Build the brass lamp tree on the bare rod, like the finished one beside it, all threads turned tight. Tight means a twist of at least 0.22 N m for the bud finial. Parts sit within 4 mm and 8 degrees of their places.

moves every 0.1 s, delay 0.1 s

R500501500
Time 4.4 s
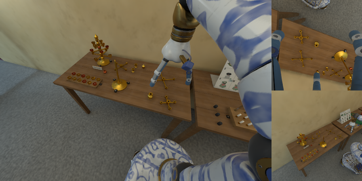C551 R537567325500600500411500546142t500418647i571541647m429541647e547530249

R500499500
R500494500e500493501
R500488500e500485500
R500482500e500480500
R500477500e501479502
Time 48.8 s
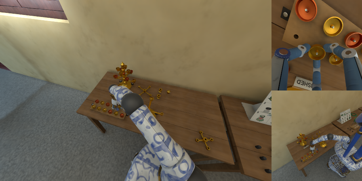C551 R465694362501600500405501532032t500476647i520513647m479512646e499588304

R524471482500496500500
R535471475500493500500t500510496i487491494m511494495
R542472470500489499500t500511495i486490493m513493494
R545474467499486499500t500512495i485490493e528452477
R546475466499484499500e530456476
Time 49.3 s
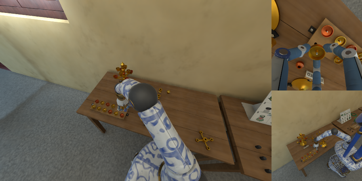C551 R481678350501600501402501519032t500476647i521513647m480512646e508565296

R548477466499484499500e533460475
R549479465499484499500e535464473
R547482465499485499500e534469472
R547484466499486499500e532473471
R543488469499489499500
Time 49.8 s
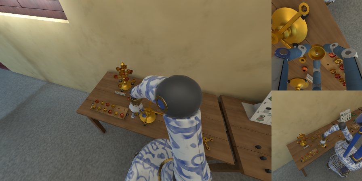C551 R506666331501600501401501490032t500476647i520513647m480512646e526544282

R536493473499493500500
R527500480499496500500
R518507487
R510511493t500509496i488490494m511494495
R504511498499500499500t500508497i490491495m509495496
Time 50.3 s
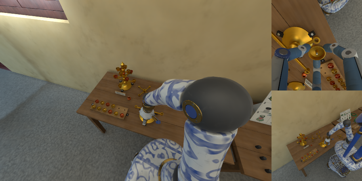C551 R521665319500600501402500480032t500476647i520513647m480512646e536537273

R501508500
Ri489492495
hold
hold
R500505501
R499510501
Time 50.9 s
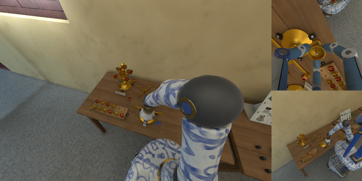C551 R522667319501600500402501480032t500475647i521512647m480512646e535538275

R499512501
R500512500
R500511500
R500511500
R500509500
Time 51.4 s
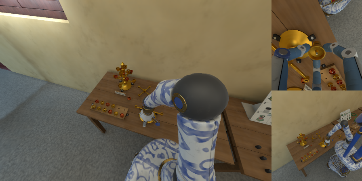C551 R522673319501600500402501480032t500475647i521512647m480512646e534541280

R500507500
hold
hold
hold
Rt500504499i494496498m504497499
Rt500501500i499500500m501500500
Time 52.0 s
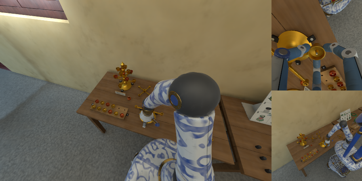C551 R522676319501600500402501480032t500475647i521512647m480512646e533542282

Rt500499500i501500500m499501500
R500500500t500499500i502501500m499501500
R500497500t500498499m498501499
R500493500t500497499i502501499
R501487500t500496500i504502500m496502500
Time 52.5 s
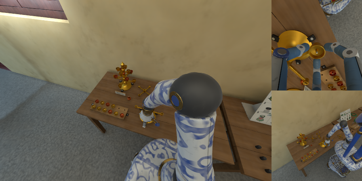C551 R522674319501600500402501480037t500473647i523514647m478513646e533542281

R501482500i503502499
R500481500t500499500i502501500
R500484500
R500490500
R500495500
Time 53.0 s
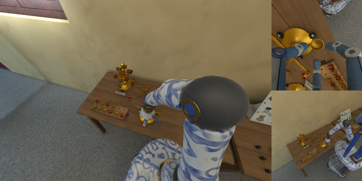C551 R522665319501600500402501480044t500470647i526515647m474515646e536538274

R500498500
hold
hold
hold
B499503500
B498509500
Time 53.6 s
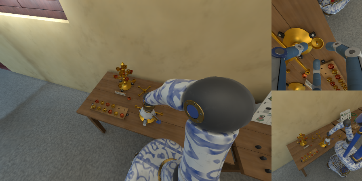C551 R522664319501600500402501480044t500470646i526515647m474515646e537537273

B498516500
B497522500
B495527500
B494532500
B494536500
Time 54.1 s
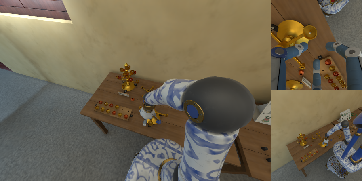C550 R522664319501600500402501480044t500470646i526515647m474515646e538537272

B494540500
B493542500
B493543500
B493542501
R500501500 B493541501
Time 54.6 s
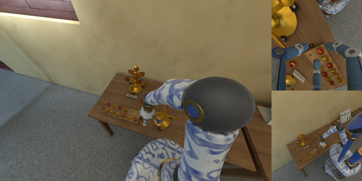C550 R522664319501600500402501480044t500470646i526515647m474515646e539537272

B493540500
B494538500
B495533500
B495529500
B496524500
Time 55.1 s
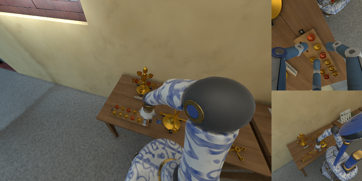C551 R522664319501600500402501480044t500470646i526515647m474515646e538537272

B497517500
B498511500
hold
hold
hold
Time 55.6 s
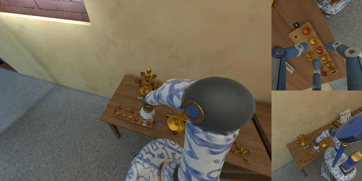C551 R522664319501600500402501480044t500470646i526515647m474515646e537537273

hold
hold
hold
hold
R499505503
R497511506
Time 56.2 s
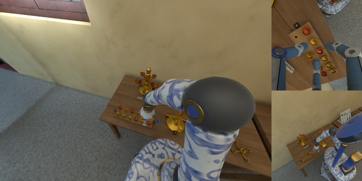C551 R522664319501600500402501480044t500470646i526515647m474515646e537537273

R495519512
R493526517
R493531517
R494532515
R497528510
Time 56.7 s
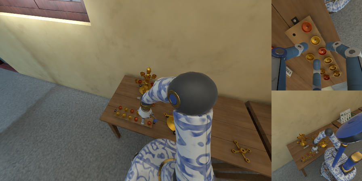C551 R519675326501600499402501480044t500470646i526515647m474515646e532544285

R499523505
R500515501
R500509500
R500505500500500501500
hold
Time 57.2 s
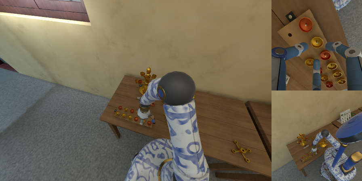C551 R518685329501600500402501480044t500470646i526515647m474515646e529551293

hold
hold
R500505499
R500511499
R500518500
